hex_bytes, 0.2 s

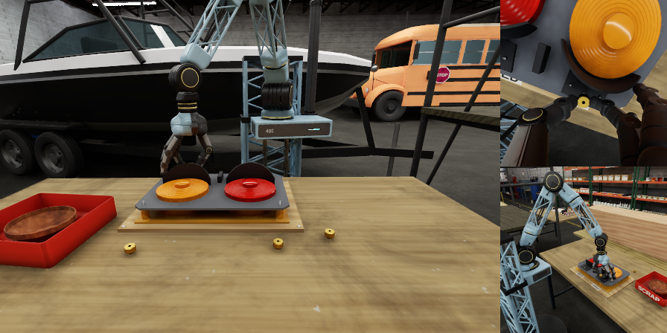R -201 255 812, -1 100 0, -94 -1 -34, 18, tips 0 -22 175, 30 95 176, 0 19 178, -30 94 176. Base. Camera 341, 0 31 95, 100 1 0

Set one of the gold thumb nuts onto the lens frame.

7FD7FD83B800800800FA8800800800800800800800800800800800800800800800
